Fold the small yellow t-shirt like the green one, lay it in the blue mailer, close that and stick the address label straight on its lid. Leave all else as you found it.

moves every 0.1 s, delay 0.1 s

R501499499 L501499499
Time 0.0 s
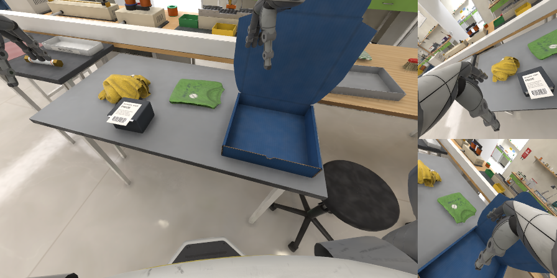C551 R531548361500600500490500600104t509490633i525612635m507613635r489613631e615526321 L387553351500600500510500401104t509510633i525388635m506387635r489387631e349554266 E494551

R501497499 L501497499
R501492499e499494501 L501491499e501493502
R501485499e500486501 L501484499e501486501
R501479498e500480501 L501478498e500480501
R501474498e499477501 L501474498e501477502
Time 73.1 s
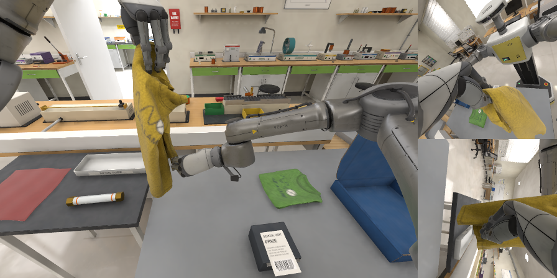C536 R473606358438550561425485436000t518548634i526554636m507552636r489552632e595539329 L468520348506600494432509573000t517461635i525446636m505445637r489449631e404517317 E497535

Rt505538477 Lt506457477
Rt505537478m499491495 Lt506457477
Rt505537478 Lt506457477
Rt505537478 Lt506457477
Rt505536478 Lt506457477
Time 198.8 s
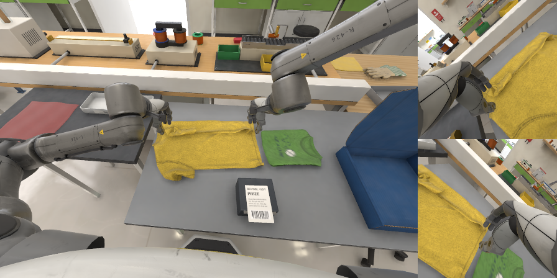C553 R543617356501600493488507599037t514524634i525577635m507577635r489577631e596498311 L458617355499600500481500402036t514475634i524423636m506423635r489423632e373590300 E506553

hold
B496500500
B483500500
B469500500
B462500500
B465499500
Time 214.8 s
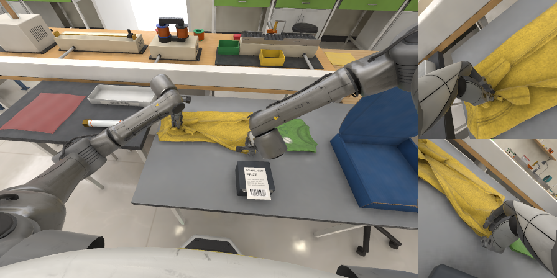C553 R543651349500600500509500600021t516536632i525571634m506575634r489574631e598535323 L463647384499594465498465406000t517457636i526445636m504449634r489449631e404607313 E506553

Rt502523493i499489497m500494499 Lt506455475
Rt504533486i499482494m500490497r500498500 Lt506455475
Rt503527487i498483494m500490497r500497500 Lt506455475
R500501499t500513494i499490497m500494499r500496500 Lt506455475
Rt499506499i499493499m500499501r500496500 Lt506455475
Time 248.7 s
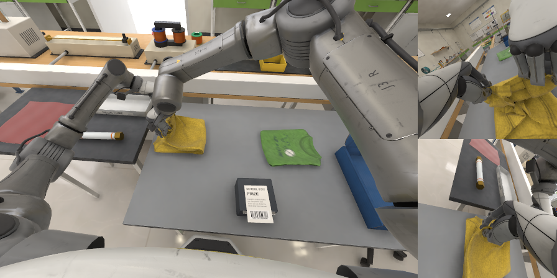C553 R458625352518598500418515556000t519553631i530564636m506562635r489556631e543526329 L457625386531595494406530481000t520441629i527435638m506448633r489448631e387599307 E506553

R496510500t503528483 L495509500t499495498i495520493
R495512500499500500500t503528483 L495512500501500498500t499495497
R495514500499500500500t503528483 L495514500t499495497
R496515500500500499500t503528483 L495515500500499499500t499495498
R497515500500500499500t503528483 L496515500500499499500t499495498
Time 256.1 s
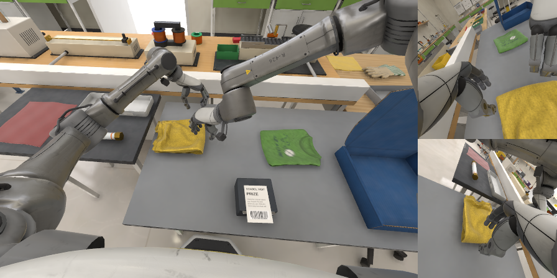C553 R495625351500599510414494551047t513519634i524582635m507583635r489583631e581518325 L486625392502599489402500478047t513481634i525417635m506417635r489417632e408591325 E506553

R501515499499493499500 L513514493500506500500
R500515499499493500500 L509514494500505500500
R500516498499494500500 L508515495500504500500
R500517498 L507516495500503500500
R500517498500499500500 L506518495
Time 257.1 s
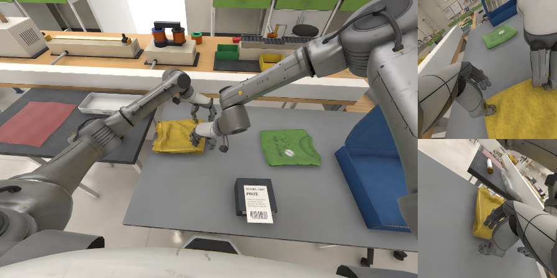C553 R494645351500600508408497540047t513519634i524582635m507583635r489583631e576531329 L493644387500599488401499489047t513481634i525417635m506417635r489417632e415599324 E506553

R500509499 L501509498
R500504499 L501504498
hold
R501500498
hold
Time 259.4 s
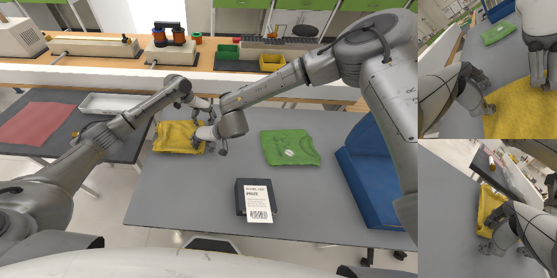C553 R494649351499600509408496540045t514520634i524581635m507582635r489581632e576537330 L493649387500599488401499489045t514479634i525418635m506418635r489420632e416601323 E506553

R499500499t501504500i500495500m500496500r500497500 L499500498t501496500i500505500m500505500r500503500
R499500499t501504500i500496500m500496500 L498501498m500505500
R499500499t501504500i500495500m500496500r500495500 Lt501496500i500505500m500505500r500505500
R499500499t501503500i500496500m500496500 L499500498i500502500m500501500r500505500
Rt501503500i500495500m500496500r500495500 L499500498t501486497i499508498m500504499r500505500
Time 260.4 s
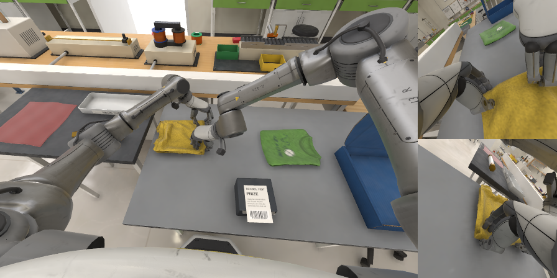C553 R492649352499600509408496540024t515530634i524570636m507570635r489569632e574537330 L491649387500599488401499489022t516468633i525430635m506429635r489430632e414601322 E506553

R500502499t501504500i500494499m500496500r500495500 Lt500498501i500504500m500505500r500505500
R499502499t501504500i500495500m500495500 L498502498t500498500i500504500m500506499
Rt501506500i500494500m500494500r500494500 Lt501496500i500505500m500506499r500506500
R500501499i500494500r500494500 L498502499t501496500i500505500m500506499r500506500
R500502499t501506500i500493500m500495500r500494500 L499502499i500505500m500505500r500506500
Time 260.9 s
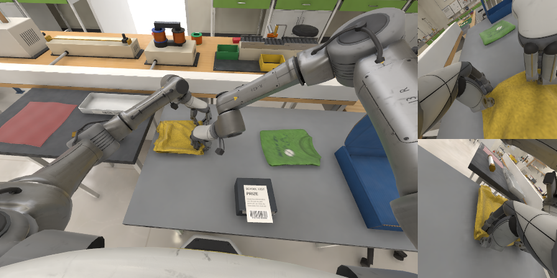C553 R491649352499600509408496540014t516534635i525564636m507564635r489563632e573537331 L490649387500599488401499489014t516465634i525435635m507435635r489436632e414601322 E506553

Rt501507499i500492499m500494499r500494500 Lt501496500i500506500m500505500r500506499
Rt501508499i500497499m500494499r500494500 Lt501495500i500506500m500506500r500506499
Rt501504499m500494499r500494499 Li500507499m500507499r500506499
Rm500494500 Lt500499500i499508499m500507499r500505500
R501502499m500493499 Li499508498m500508498
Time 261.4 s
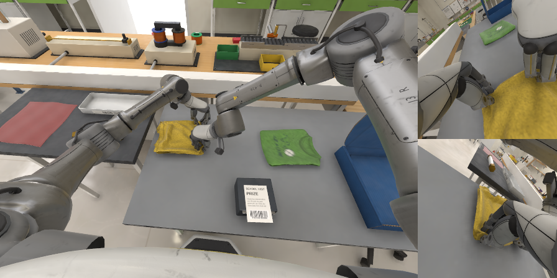C553 R491649353499600509408496540007t516537636i525560636m507559636r489554632e573537331 L490649387500599488401499489006t516462635i526440636m507440637r489445631e414601322 E506553

Rt502513497i499494498m499497498r500499500 Li499507498m499508498
Rt504529489i497485494m499493495 Lt502481494i498510496m499506496
Rt506543480i496478490m499489493 Lt504465486i496517492m499510494
Rt506544476i496476488m499486492 Lt506454477i494523488m499513492
Rt506543477m498486493 Lt506457477
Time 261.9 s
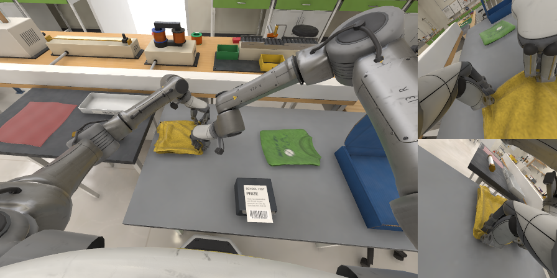C553 R491649353499600509408496540003t517540635i524558635m507558636r489552632e573536331 L490649387500599488401499489002t516462635i524445636m507443636r489448632e414601322 E506553

R501502498t506542477 Lt506457477i499525487
Rt506542477 Lt506457477i496526487m497514492
Rt506542477 L500502498t506457477i495525487
Rt506542477 Lt506457477m496515492
Rt506542477m502487493 Lt506457477
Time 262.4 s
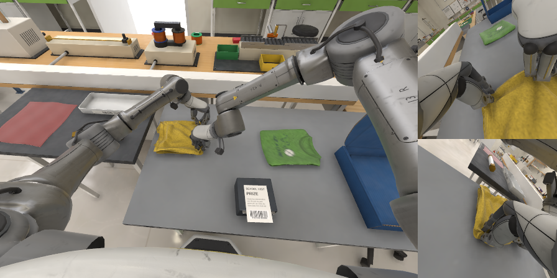C553 R491649353500600509408496539001t517541634i524558635m504557635r489552632e573536331 L490649387500599488401499488000t517460635i525445636m510443636r489448632e414601322 E506553

R501499499t506542477 L500499499t506457477i494525487m497516492
R500496499t506542477 L500496499t506457477
R500492498t506542477 L500493499t506457477
R499488498500500499500t506542477m499486493 L499488499t506458477
R499485498t506542477i496476488 L499485499t506457477
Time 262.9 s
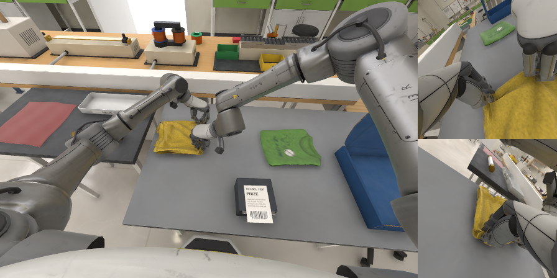C553 R491647352500600509408496539001t517541634i524558635m507558636r489552632e572534330 L490647386500599488401499489000t517459634i525446636m510444636r489449631e413601322 E506553

R499484498t506542477 L499484499t506457477
R499484498t506542477 L499483499t506457477
R498485499t506542477i494476488m496485492 L499484499t506457477
R498485499499500500500t506542477 L498484499t506457477
R497485498t506542477m496484492 L497484499t506457477i493525487m496516492
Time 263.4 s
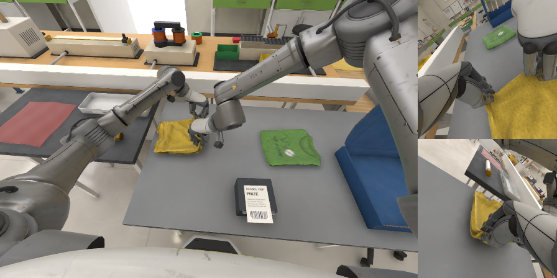C553 R490639352501600509408497540000t517542634i526558635m509559637r489552632e570525329 L489639387500599488401499488000t517459635i525446636m509444636r489449631e411598323 E506553

R496484498t506542477 L496484499t506457477
R496485498t506541477 L496484499t506457476
R496485497t506541478 L496484499499500500500t506458477
R495485497t506541477 L496485499t506459477m501514492
R495486498t506541477 L495485499t506459477
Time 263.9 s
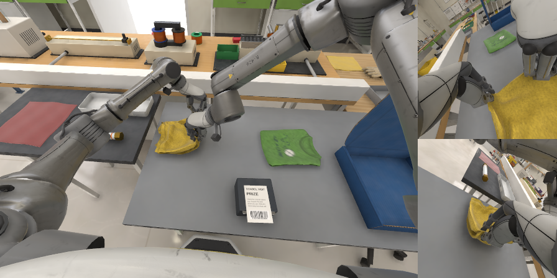C553 R488631352501600508408497539000t517543634i526558636m504555636r489552632e564514327 L486631387500599488401499489000t517457634i526445636m504445636r489449631e409594324 E506553

R495486498t506541477i494475488 L494485499t506459477
R495487497t506541477 L494486499t506459477
R495488497t506541478 L495487499t506459477
R496491497t506541477 L497490499t506459477
R498494497t506541477i494474487 L498493499t506459477
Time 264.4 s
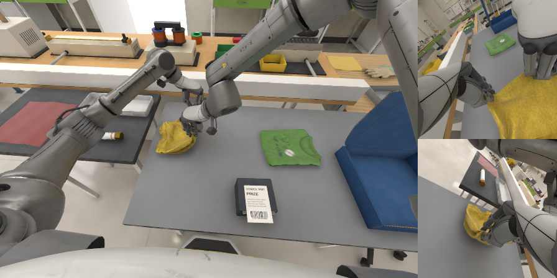C553 R485623352501600508408497540000t517543634i525559636m504555636r489552632e556504323 L483624387500599488401499489000t517457634i526445636m507445636r489449631e406591325 E506553

R500497498t506541477 L499496499t506459477
R501499498t506541477 Lt506459477
Rt506541477 Lt506459477
Rt506541477 Lt506459477
Rt506541477 Lt506459477
Rt506541477 Lt506459477
R501500497t506541477 Lt506459477
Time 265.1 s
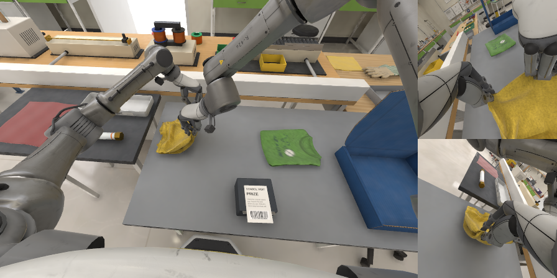C553 R484622352501600508408497539000t517543634i526559636m504555636r489552632e553502322 L482622387500599487401499488000t517457634i526445636m507445636r489449631e406590325 E506553

Rt506541477 Lt506459477
R501500497t506541477 Lt506459477
Rt506541477 Lt506459477
Rt506541477 Lt506459477
Rt506541477 Lt506459477
Rt506541477 Lt506459477
Rt506541477 Lt506459477
Rt506541477e505506503 Lt506459477
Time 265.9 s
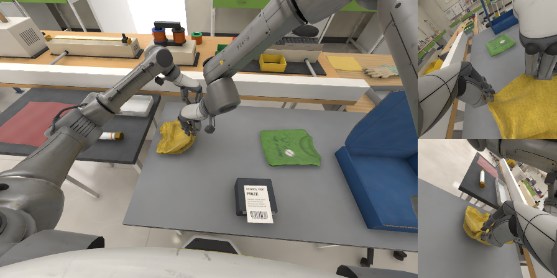C553 R484622352501600508408497539000t517543634i526559636m504555636r489552632e554503322 L482622387500599487401499488000t517457634i526445636m507445636r489449631e406590325 E506553

Rt506541477 Lt506459477
Rt506541477e519516507 Lt506459477
Rt506541477e535528510 Lt506459477
R501500496t506541477e540535510 Lt506459477
Rt506541477e540541509 Lt506459477
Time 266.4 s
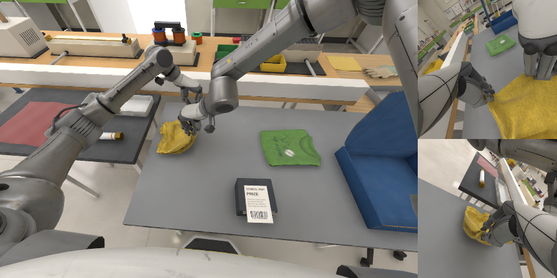C553 R484622352501600508408498539000t517543634i526559636m504555636r489552632e563509325 L482622387500599487401499488000t517457634i526445636m507445636r489449631e406590325 E506553

Rt506541477e538544507 Lt506459477
R500499498t506541477e529542505 L500498498t506459477
R498496498t506541477e515522502 L498495498t506459477
R495492498t506541477e501506501 L495491499t506459477
R492487497t506541477 L492487499t506459477
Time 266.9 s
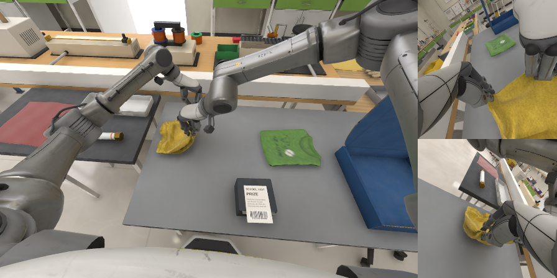C553 R483621352501600508408497539000t517543634i526559636m504555636r489552632e578527328 L482621386500599487401499488000t517457634i526445636m507445636r489449631e405590325 E506553

R490484497t506541477 L491483499t506459477
R489481497t506541477 L490481498t506459477
R488480497t506541477 L491479498t506459477
R489480497t506541477 L491479498t506459477
R490479496501500501500t506541477 L492478497t506459477
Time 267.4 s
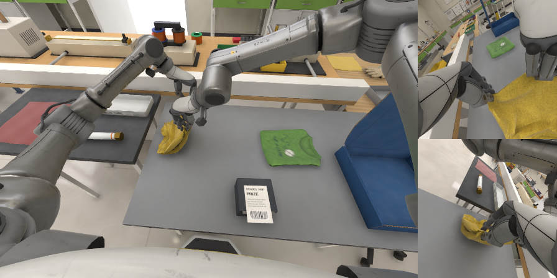C553 R477613351501600508408498540000t517543634i526559636m504555636r489552632e576522327 L477613386500599488401499488000t517457634i526445636m507445636r489449631e401586325 E506553

R492479495t506541477 L494479496500500501500t506459477
R494479495t506541477 L495479496t506459477
R496479495t506541477 L497479496t506459477
R498479495t506541477 L499478496t506459477
R499479495501501500500t506541477 L499478496501500500500t506459477
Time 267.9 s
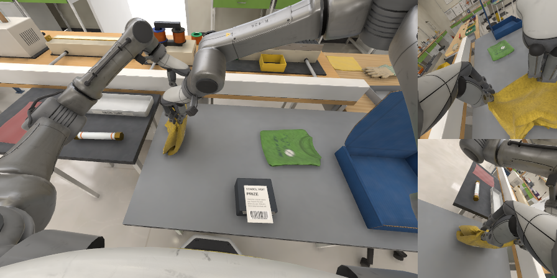C553 R473602350500600509408496539000t517543634i526559636m504555636r489552632e574516326 L473602385500599488401498488000t517457634i526445636m507445636r489449631e398580326 E506553

R500479493t506541477 L500479495t506459477
R500478493t506541477 L501479494501500500500t506459477
R501478493501501500500t506541477e501486494 L502478493502500500500t506459477
R501479492t506541477 L502478493t506459477
R501479491501500499500t506541477 L502478492501499501500t506459477
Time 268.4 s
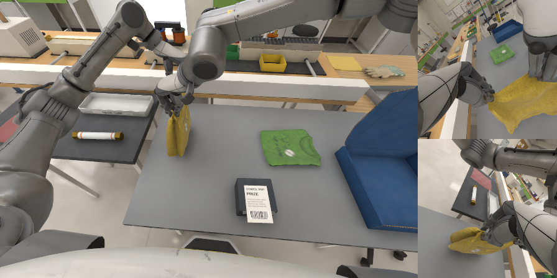C553 R472590347500599511409496541000t517543634i526559636m504555636r489552632e575508323 L473591383500600490401499488000t517457634i526445636m507445636r489449631e396575327 E506553

R501479491502500499500t506541477 L503478492t506459477
R502479491t506541477 L503479492501499500500t506459477
R502478490501501500500t506541477 L504479491t506459477
R503478490501501500500t506541477 L505478490501500500500t506459477
R503478489501501500500t506541477 L506477490502500500500t506459477
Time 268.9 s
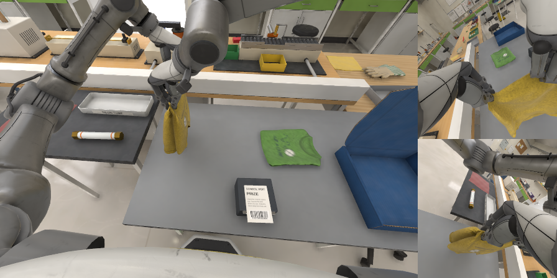C553 R473579343501599513409495541000t517543634i526559636m504555636r489552632e576500319 L474579379499600492401498486000t517457634i526445636m507445636r489449631e395570328 E506553

R503479489501501500500t506541477e503486492 L507478490t506459477
R504481490t506541477 L507480490501499500500t506459477
R504483491501500499500t506541477 L506483491t506459477
R503487493t506541477 L506487493501500500500t506459477
R503491495t506541477 L505490495t506459477
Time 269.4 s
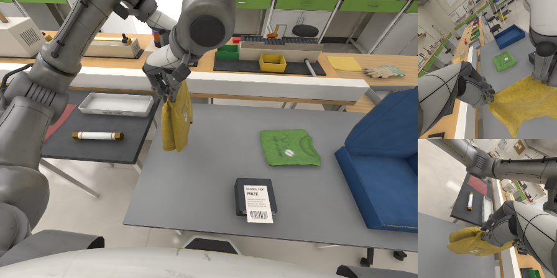C553 R474569339502599515409495542000t517543634i526559636m504555636r489552632e578492314 L477569374499600494401499485000t517457634i526445636m507445636r489449631e396565329 E506553

R502495496500501500500t506541477 Lt506459477
Rt506541477 Lt506459477
Rt506541477 Lt506459477
Rt506541477 Lt506459477
Rt506541477 Lt506459477
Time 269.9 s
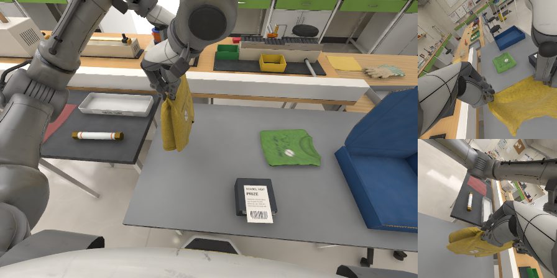C553 R474567337502599515410495543000t517543634i526559636m504555636r489552632e578491313 L478567373500600495401499486000t517457634i526445636m507445636r489449631e396564330 E506553

Rt506541477 Lt506459477
R502499499t506541477 L502498499t506459477
Rt506541477 Lt506459477
R501498499t506541477 Lt506459477
Rt506541477 Lt506459477
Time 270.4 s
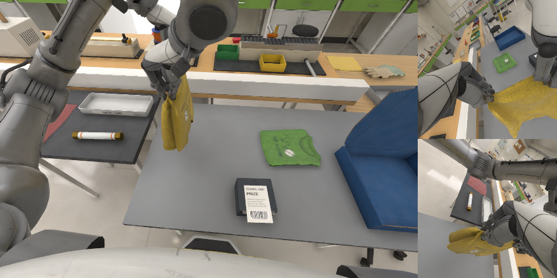C553 R475567338502599515410495543000t517543634i526559636m504555636r489552632e579491313 L478566374500600495401499486000t517457634i526445636m507445636r489449631e396564330 E506553

Rt506541477 L501499498t506459477
Rt506541477 Lt506459477
Rt506541477 Lt506459477
Rt506541477 Lt506459477
Rt506541477 Lt506459477
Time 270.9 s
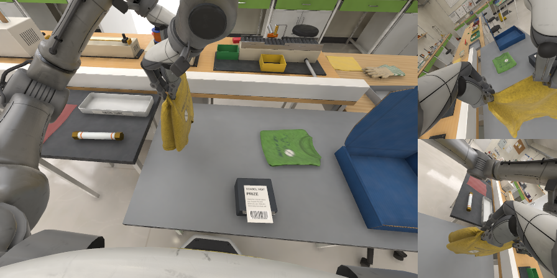C553 R475566338502599515410495543000t517543634i526559636m504555636r489552632e579491313 L478566373500600495401499486000t517457634i526445636m507445636r489449631e396564330 E506553

Rt506541477 Lt506459477
Rt506541477 Lt506459477
Rt506541477 Lt506459477
Rt506541477 Lt506459477
Rt506541477 Lt506459477
Rt506541477 Lt506459477
